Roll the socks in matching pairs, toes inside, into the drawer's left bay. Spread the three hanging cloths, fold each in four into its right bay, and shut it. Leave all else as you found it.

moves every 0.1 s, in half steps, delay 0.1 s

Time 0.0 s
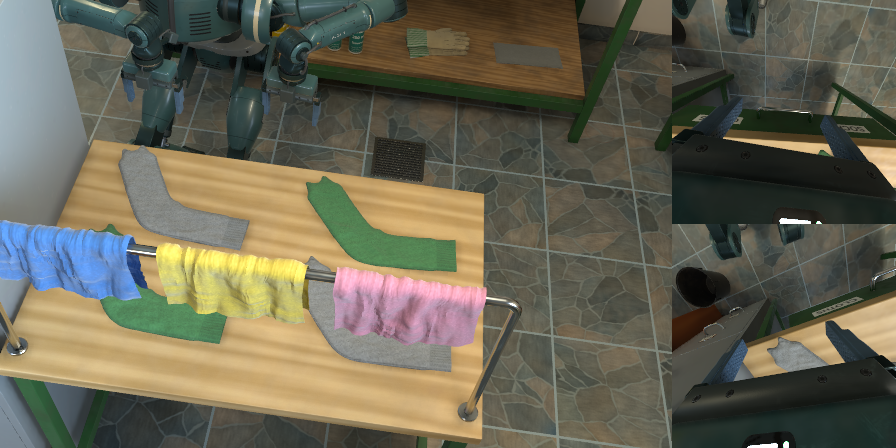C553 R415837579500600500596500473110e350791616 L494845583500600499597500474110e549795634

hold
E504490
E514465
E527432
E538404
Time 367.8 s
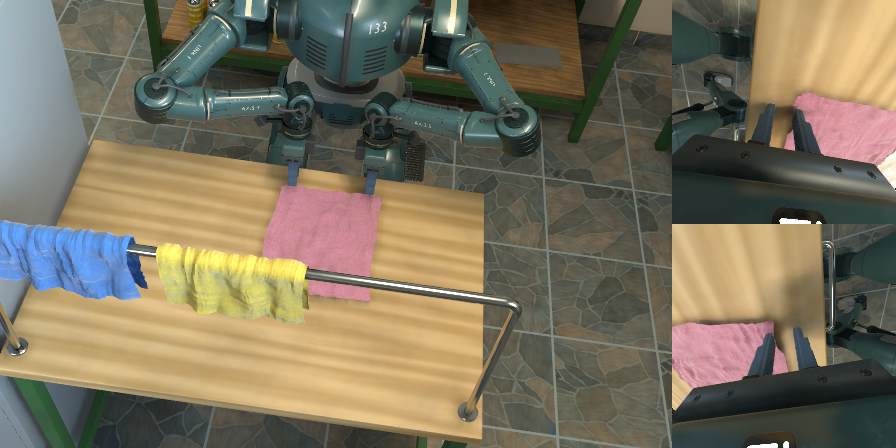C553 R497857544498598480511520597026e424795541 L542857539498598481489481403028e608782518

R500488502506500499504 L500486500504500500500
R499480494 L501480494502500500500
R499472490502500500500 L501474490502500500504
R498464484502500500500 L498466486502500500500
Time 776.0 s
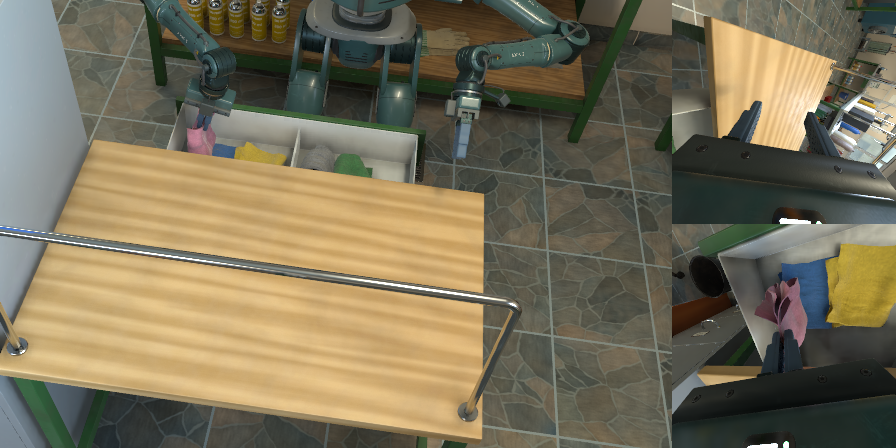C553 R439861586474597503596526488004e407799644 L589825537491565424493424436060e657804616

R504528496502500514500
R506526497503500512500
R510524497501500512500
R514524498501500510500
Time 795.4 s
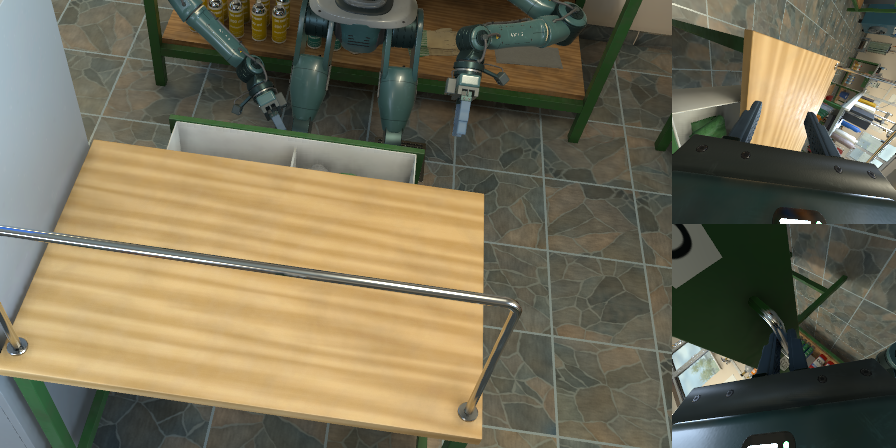C553 R493888603550547427507582558011e413818675 L591825555491565424493424436060e659804634

R496502462
R496502462
R496502462
R495502460
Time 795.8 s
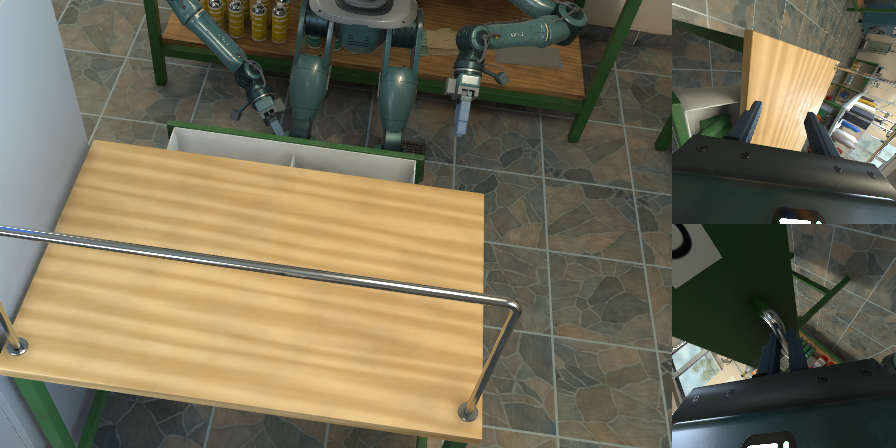C553 R492888598550547427507581558011e414818672 L591825555491565424493424436060e659804634

R495502460
R495502460
R496502462
R495502460
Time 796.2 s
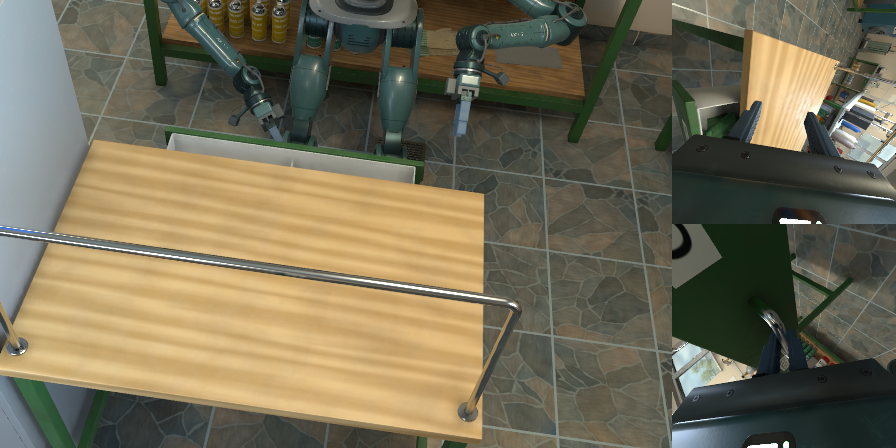C553 R492888593550547427507581558011e415819670 L591825555491565424493424436060e659804634

R495502460
R497502460
R498502462
R498502462
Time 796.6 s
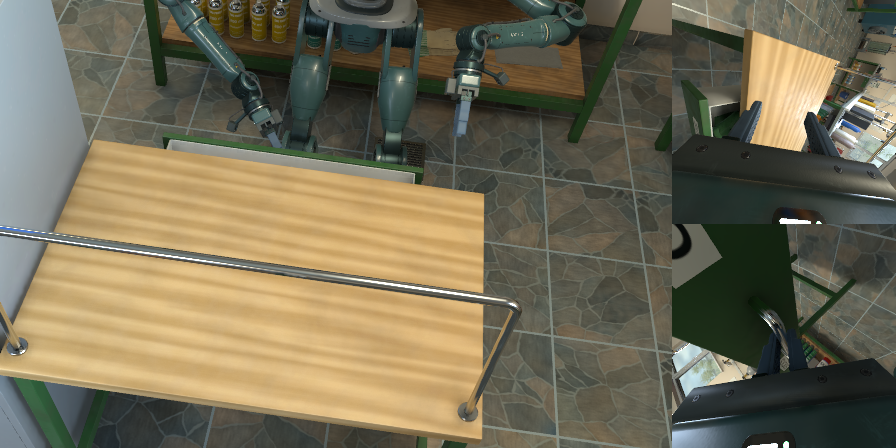C553 R491888587550547427507582558011e416820667 L591825555491565424493424436060e659804634

R498502462
R498502462
R498502462
R498502462
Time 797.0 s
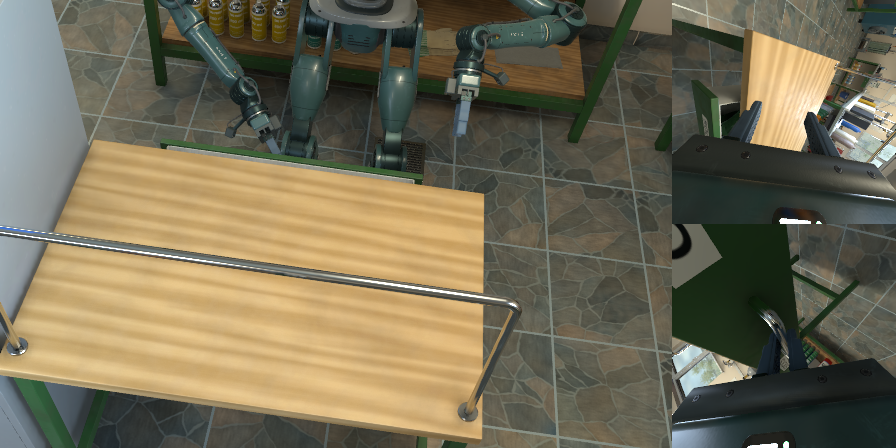C553 R490888582550547427506582558011e417820665 L591825555491565424493424436060e659804634

R498502462
R498502462
R498502462
R498502462
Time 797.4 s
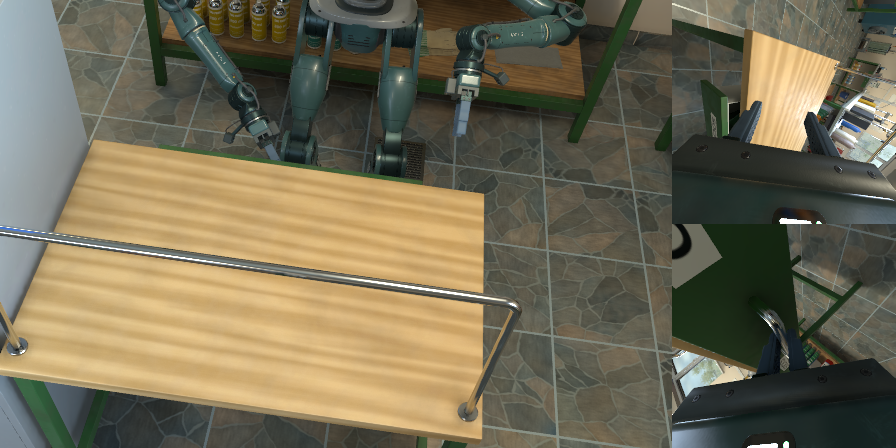C553 R490888577550547427506582558011e418821662 L591825555491565424493424436060e659804634

R498502462
R498502466
R499502472
R500502480
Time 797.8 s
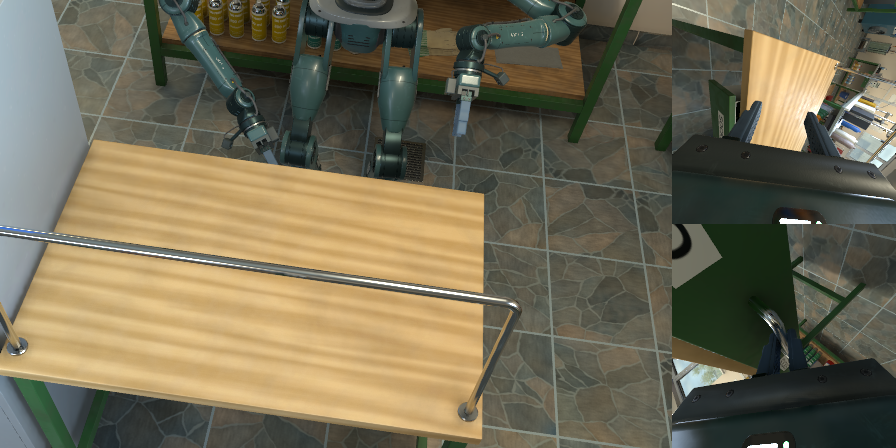C553 R489888572550547427506582557011e419822659 L591825555491565424493424436060e659804634

hold
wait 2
R500502484
R500500480
R499500476
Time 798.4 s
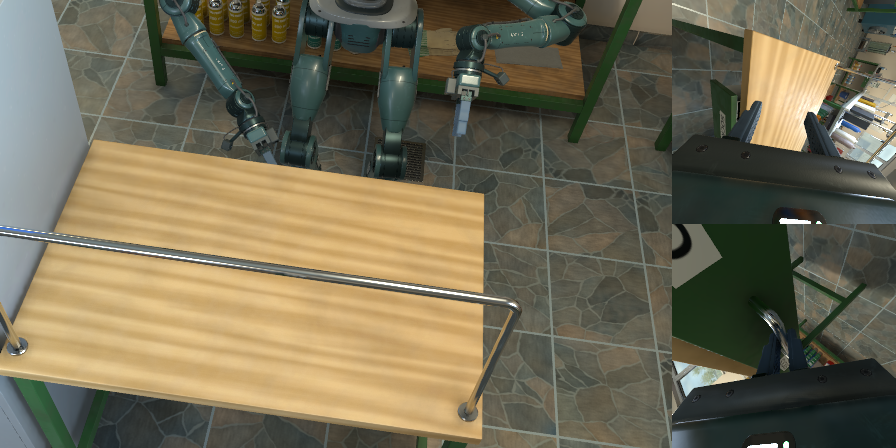C553 R489888571550547427506582557011e420822659 L591825555491565424493424436060e659804634

R499500476
R499500476
R499500478
R499500478498500500500
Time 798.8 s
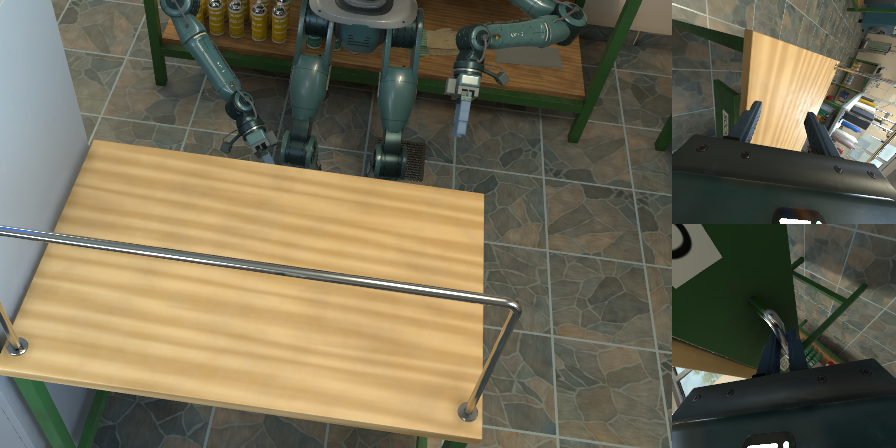C553 R489888568550547427506582557011e420822657 L591825555491565424493424436060e659804634

R500500480
R500500482
R500500482
R500500480
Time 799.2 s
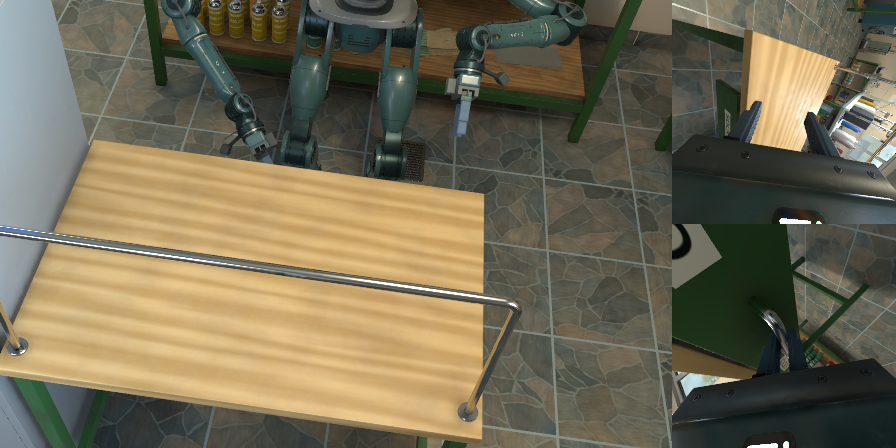C553 R488888567550547427507582557011e421822657 L591825555491565424493424436060e659804634

R500500480
R500500482
R500500482
R500500482
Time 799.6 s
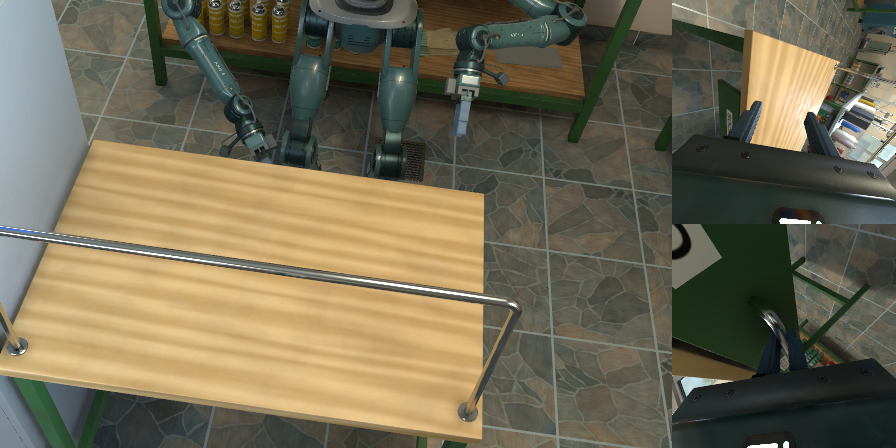C553 R488888566550547427507582557011e422823656 L591825555491565424493424436060e659804634

R500500482
R500500482
R500500482
R500500482
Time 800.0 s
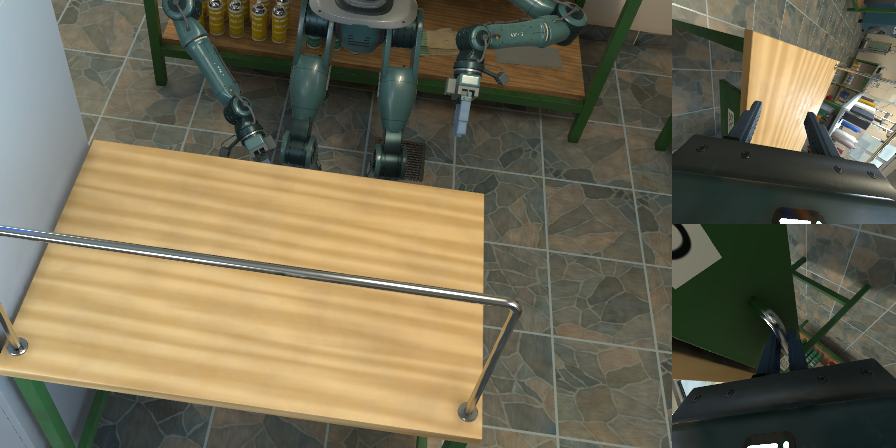C553 R488888564550547427507582557011e422823656 L591825555491565424493424436060e659804634

R500500482
R500500482
R500500482
R500500484
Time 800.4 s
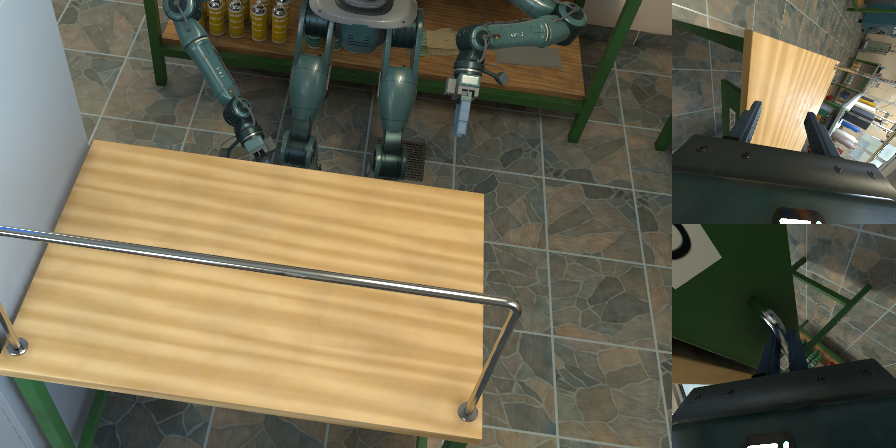C553 R488888563550547427507582557011e423823655 L591825555491565424493424436060e659804634

R500500484
R500500482
hold
R500500480
R499500478
R499500476
hold
R500502498
hold
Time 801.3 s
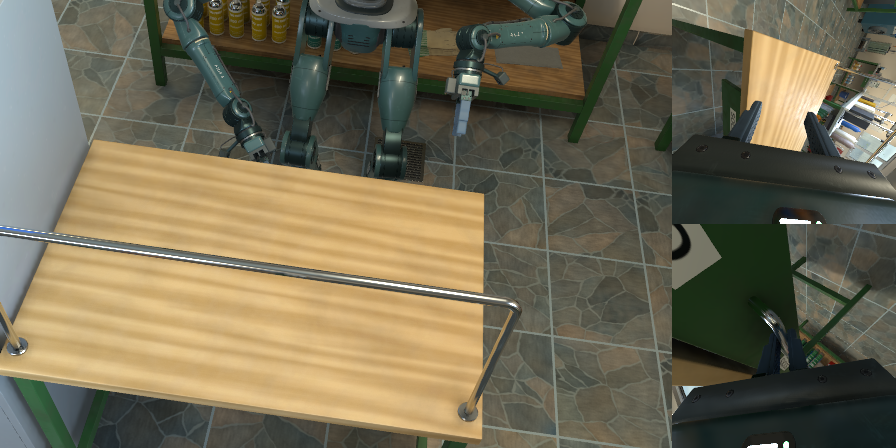C553 R488888563551547428506581558011e423823655 L591825555491564424493424436060e659804634

R502502498500500500500
hold
hold
hold
R500500500
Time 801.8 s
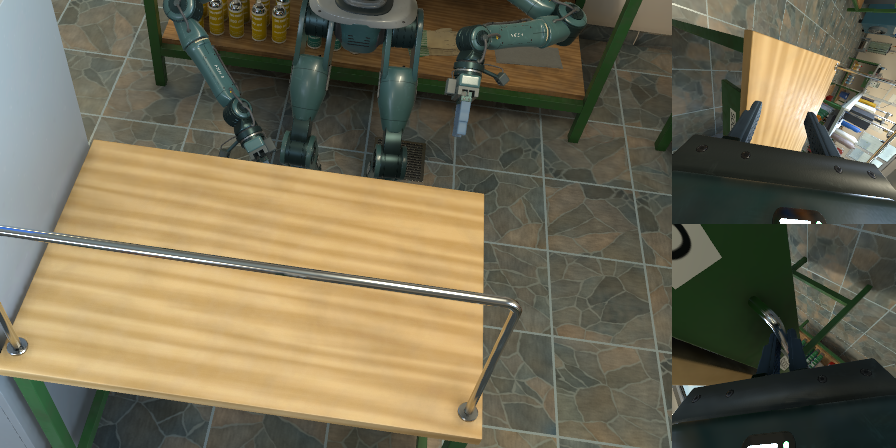C553 R488888563550547427507582557011e423824655 L591825555491565424493424436060e659804634

hold
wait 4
R500500500500500500510
hold
hold
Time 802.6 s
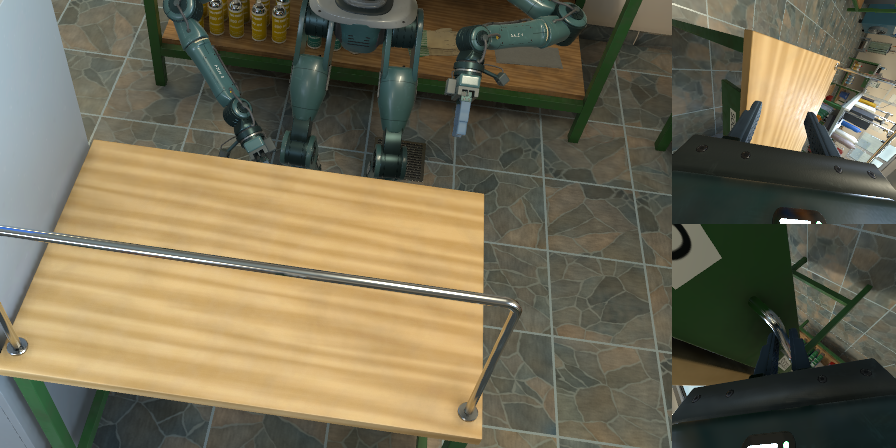C553 R488888563550547427507582557020e423824655 L591825555491565424493424436060e659804634

hold
R500500500500500500509
hold
hold
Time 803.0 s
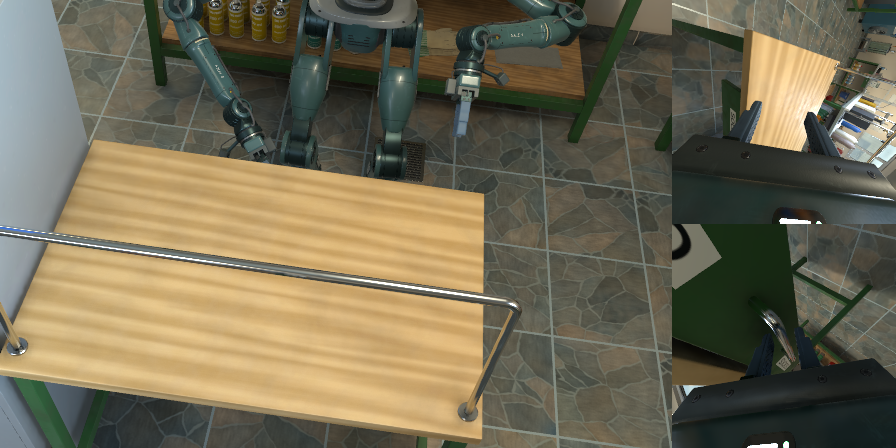C553 R488888563550547427507582557030e423824655 L591825555491565424493424436060e659804634

hold
R500500500500500500507
R500500500500500502500
hold
hold
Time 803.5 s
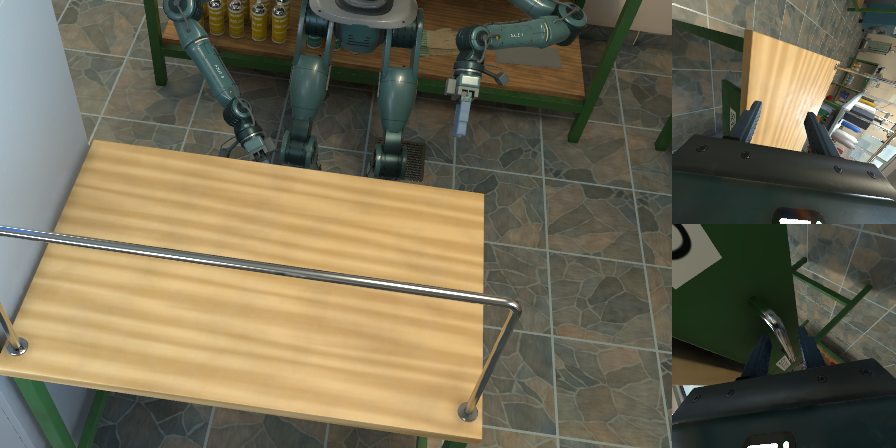C553 R488888563550547427506582557037e423823655 L591825555491565424493424436060e659804634

R496498502500502500500
R491492511
R484486522500500500503
R475482531
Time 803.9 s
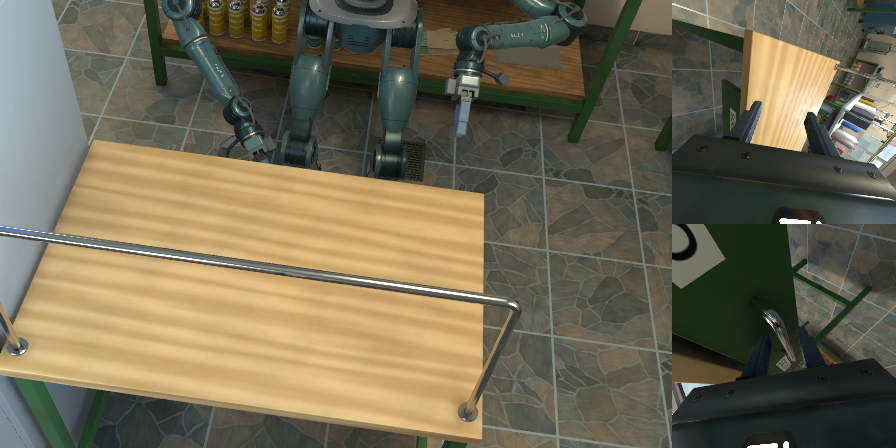C553 R487887564549547427507582557037e422822655 L591825555491565424493424436060e659804634

R472478537
R474474539
R476474539500500500510
R482474536
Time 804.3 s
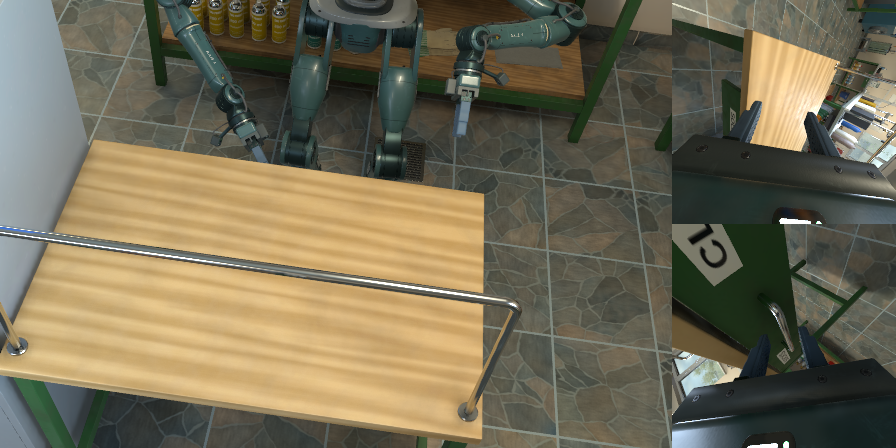C553 R482883571549547427506582557040e416817662 L591825555491565424493424436060e659804634

R486474536500500500513
R490474535
R490474535500500500514
R492472535
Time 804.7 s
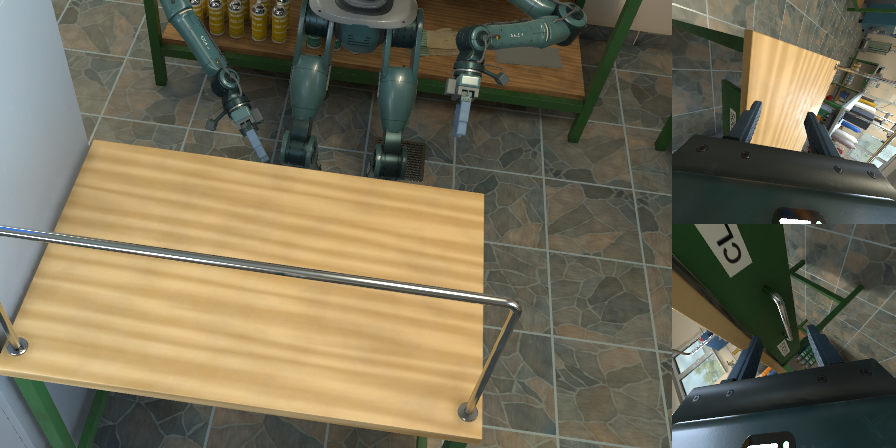C553 R478877579549547427506582557062e411811668 L591825555491565424493424436060e659804634

R494470537500500500513
R496470535
R498472530500498500506
R499480522
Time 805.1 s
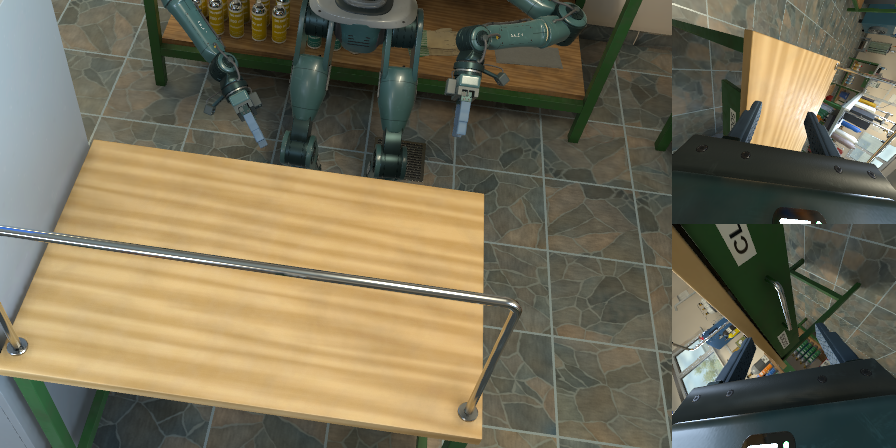C553 R477871586549548427506582557084e408805674 L591825555491565424493424436060e659804634

R500488514
hold
R500498502
hold
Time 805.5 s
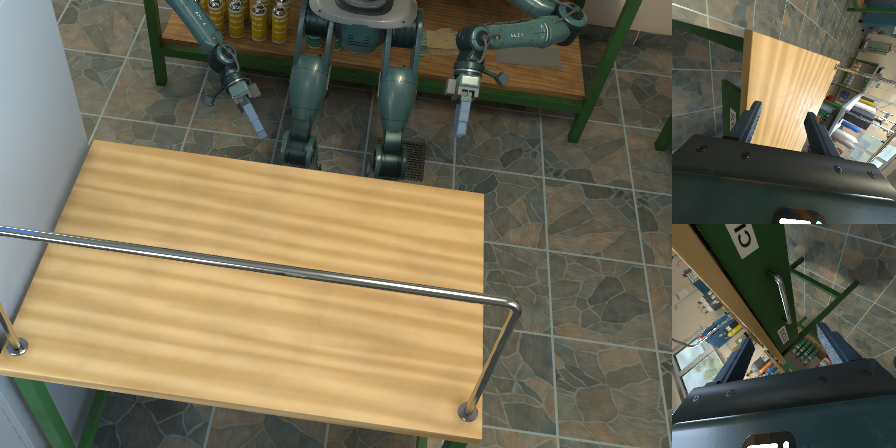C553 R477868590550548427506582557088e406802677 L591825555491565424493424436060e659804634

hold
hold
hold
hold
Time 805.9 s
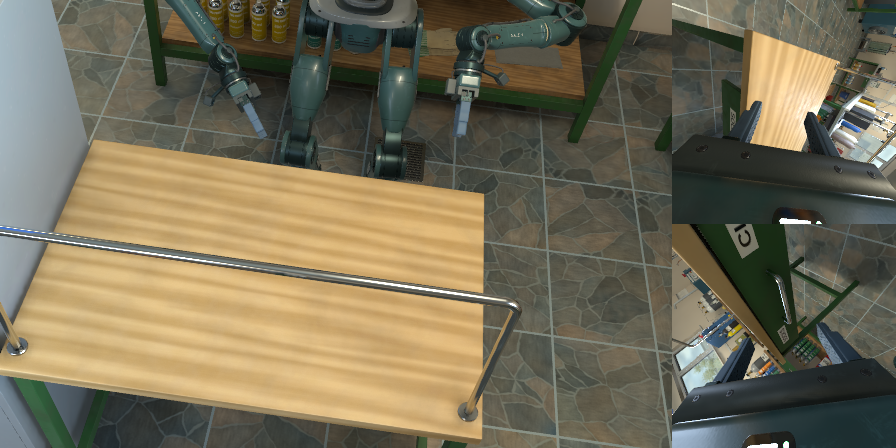C553 R477868590550548427506582557088e406802677 L591825555491565424493424436060e659804634

hold
hold
hold
hold
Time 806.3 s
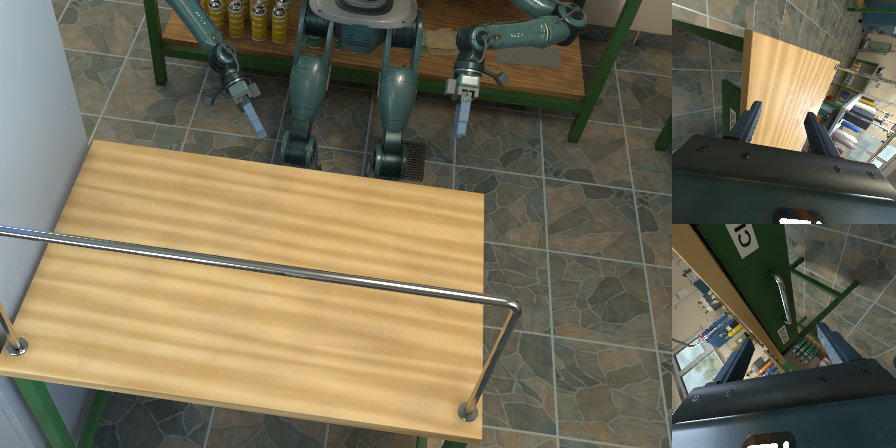C553 R477868590550548427506582557088e406802677 L591825555491565424493424436060e659804634

done
